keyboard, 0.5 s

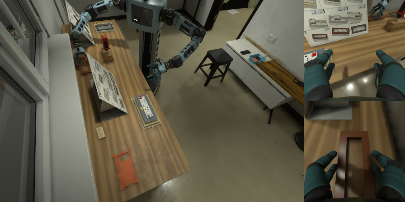R -521 895 999, 28 74 -61, -91 0 -42, 79, tips 19 -48 131, 19 47 131, -19 51 131, -19 -51 131. L 51 782 816, -84 54 -3, -4 0 100, 99, tips 19 58 131, 19 -58 131, -19 -58 131, -19 58 131. Base. Camera 933, 7 81 58, 100 -9 0

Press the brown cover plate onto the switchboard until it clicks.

R> d36 r4 w14 middle 0 -7 -2 ring 0 8 -2 L> x1
